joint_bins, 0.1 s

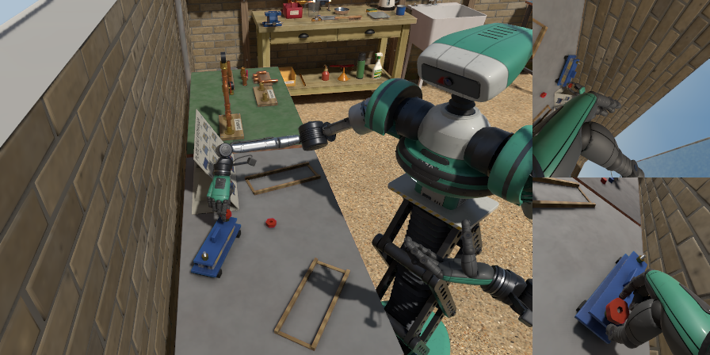R joints 28 49 -6 60 79 -77 -67, 499 -481 102, 1 0 -100, 71 71 0, 28, tips 15 17 125, 15 77 125, 7 43 74, -10 40 66, -22 39 59. L joints -9 32 20 124 130 -55 92, 394 209 448, 8 -64 77, -62 57 54, 96, tips 15 12 123, 21 -106 124, 4 -106 125, -13 -107 122, -28 -104 102. Torso joints 384. Base. Camera 1022 481 1028, -48 -66 -58, -80 60 -2

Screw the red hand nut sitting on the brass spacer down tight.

127 128 128 130 128 128 129 56 128 130 128 128 126 128 128 128 128 128 128 128 128 128 128 128 128 128 128 128 128 128 255 128 128 128 128 128 128 128 128 128 128 128 128 128 128 128 128 128 128 128
